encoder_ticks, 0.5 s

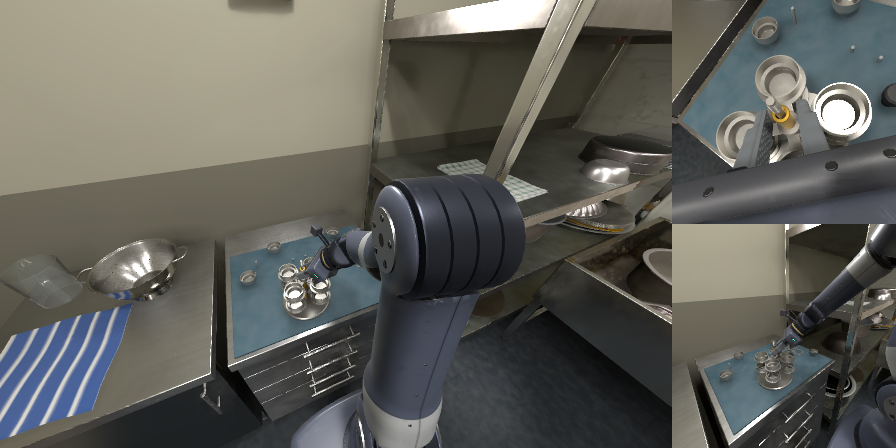R joints 13 15 114 63 43 76, 469 42 150, 50 50 -71, 71 -71 0, 27. Torso joints 502. Base. Camera 21 121 671, 73 -30 -61, -38 -93 0
2199,2221,3349,2760,2534,2916,27,502,0,0,2048

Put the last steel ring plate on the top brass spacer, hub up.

2293,2224,3299,2705,2603,2936,30,502,0,0,2048
